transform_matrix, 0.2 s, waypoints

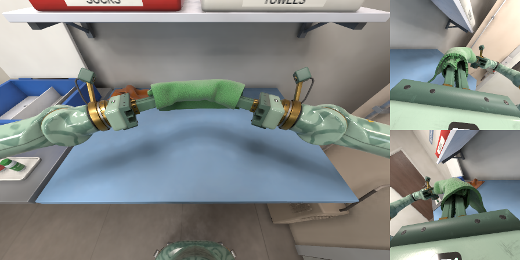R 487 -85 1024, 43 90 1, 86 -41 -31, 5. L 483 85 1022, 43 -90 1, -86 -41 31, 5. Base. Head 0 50. Camera 207 0 1228, 64 0 -77, 0 -100 0
right matrix: 0.277 0.858 0.433 0.487 -0.148 -0.407 0.901 -0.085 0.949 -0.314 0.014 1.024; gripper: 0.005
left matrix: 0.276 -0.860 0.428 0.483 0.138 -0.406 -0.904 0.085 0.951 0.309 0.006 1.022; gripper: 0.005
base: 0.000 0.000 0.000
head: -0.001 0.873

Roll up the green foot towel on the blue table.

right matrix: 0.160 0.888 0.430 0.486 -0.089 -0.421 0.903 -0.086 0.983 -0.183 0.011 1.023; gripper: 0.000
left matrix: 0.159 -0.890 0.427 0.483 0.079 -0.419 -0.904 0.086 0.984 0.178 0.003 1.022; gripper: 0.000
